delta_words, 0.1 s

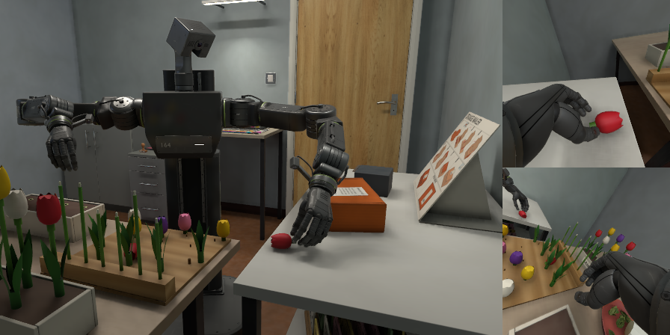R -469 215 943, 25 95 -18, 32 -26 -91, 18, tips 13 24 104, 18 54 105, 3 55 106, -10 55 102, -23 57 92. L 99 329 753, -50 86 -6, -8 2 100, 28, tips 13 -19 105, 18 -60 106, 3 -60 105, -10 -60 102, -23 -62 91. Base. Camera 413, 0 23 97, 100 0 0

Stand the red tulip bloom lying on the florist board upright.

R right 0t500500500i500500500m500500500l500500500 L left 10 up 26 away 6 cw 2 tipright 2 close 1t500500500i500499500m500500500r500500500l500500500 B500500500
